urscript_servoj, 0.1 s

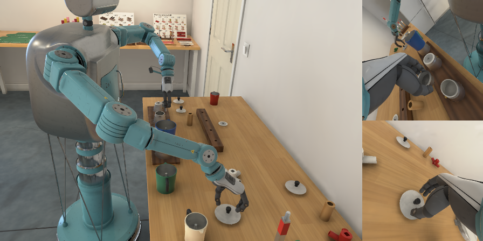R joints 77 40 -97 57 61 -35 45, 647 -361 849, 0 0 -100, 99 -15 0, 51, tips 15 11 125, 21 78 126, 5 77 125. L joints 90 75 -108 130 87 -38 -24, 338 211 936, 1 0 -100, -28 96 0, 38, tips 16 -18 124, 21 -72 126, 4 -71 126. Torso joints 340. Base. Camera 521 -1055 1532, -7 88 -48, 99 11 5
servoj([1.3503, 0.7024, -1.7016, 0.9958, 1.0669, -0.6150, 0.7804]) # right
rq_move(119) # right
set_thumb([0.015, 0.011, 0.125]) # right
set_index([0.021, 0.078, 0.126]) # right
set_middle([0.005, 0.077, 0.125]) # right
servoj([1.5737, 1.3076, -1.8917, 2.2756, 1.5259, -0.6615, -0.4264]) # left
rq_move(154) # left
set_thumb([0.016, -0.018, 0.124]) # left
set_index([0.021, -0.072, 0.126]) # left
set_middle([0.004, -0.071, 0.126]) # left
set_torso([0.340])
set_base([0.000, 0.000, 0.0000])

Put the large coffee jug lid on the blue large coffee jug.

servoj([1.3440, 0.6916, -1.7036, 0.9820, 1.0577, -0.6133, 0.7835]) # right
rq_move(140) # right
set_thumb([0.015, 0.015, 0.125]) # right
set_index([0.021, 0.073, 0.126]) # right
set_middle([0.005, 0.072, 0.125]) # right
servoj([1.4948, 1.3817, -1.9337, 2.2882, 1.5503, -0.6236, -0.6137]) # left
rq_move(194) # left
set_thumb([0.016, -0.029, 0.123]) # left
set_index([0.020, -0.064, 0.124]) # left
set_middle([0.004, -0.066, 0.124]) # left
